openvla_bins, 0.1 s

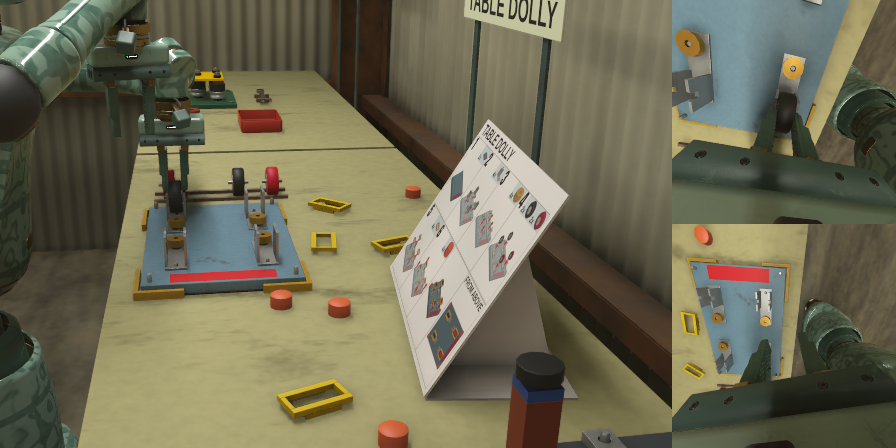R -304 -145 1198, -1 95 33, -89 14 -43, 39. L -287 -73 1433, -1 94 33, -99 4 -16, 22. Base. Camera 495, 2 -94 -33

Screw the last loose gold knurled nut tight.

128 128 128 128 128 128 91 128 128 128 128 128 128 87 128 128 128
